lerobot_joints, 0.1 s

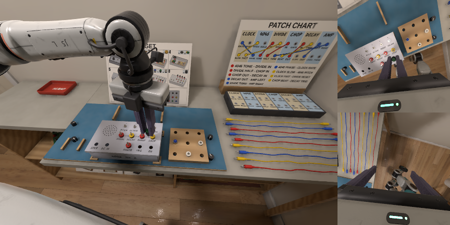R joints 163 79 -128 117 -62 115 -70, 300 -386 254, 0 0 -100, -94 -33 0, 128. L joints 106 45 -90 121 -75 94 -105, 365 161 139, 1 -1 -100, -3 -100 1, 16. Torso joints 305. Base. Camera 148 25 457, 68 21 -70, 30 -95 0
{"right_j1.pos": 163.5, "right_j2.pos": 79.2, "right_j3.pos": -127.9, "right_j4.pos": 116.8, "right_j5.pos": -62.4, "right_j6.pos": 115.2, "right_j7.pos": -69.6, "right_grip.pos": 100, "left_j1.pos": 105.5, "left_j2.pos": 45.5, "left_j3.pos": -89.8, "left_j4.pos": 121.2, "left_j5.pos": -75.1, "left_j6.pos": 93.5, "left_j7.pos": -105.5, "left_grip.pos": 13, "t1.pos": 305.1, "forward.pos": 0.0, "left.pos": 0.0, "turn_left.pos": 0.0}

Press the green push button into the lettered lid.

{"right_j1.pos": 163.4, "right_j2.pos": 79.2, "right_j3.pos": -128.0, "right_j4.pos": 116.7, "right_j5.pos": -62.6, "right_j6.pos": 115.2, "right_j7.pos": -69.7, "right_grip.pos": 100, "left_j1.pos": 104.2, "left_j2.pos": 51.0, "left_j3.pos": -90.2, "left_j4.pos": 127.0, "left_j5.pos": -76.2, "left_j6.pos": 93.2, "left_j7.pos": -105.3, "left_grip.pos": 0, "t1.pos": 305.0, "forward.pos": -0.1, "left.pos": 0.0, "turn_left.pos": 0.0}
